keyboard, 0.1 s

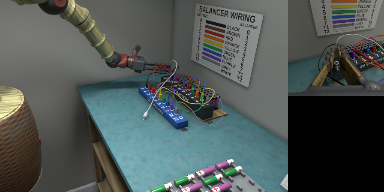R 116 446 1210, 98 18 11, 11 0 -99, 10. Base. Camera 576, 0 45 89, 100 0 0

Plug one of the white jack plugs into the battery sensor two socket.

> x10
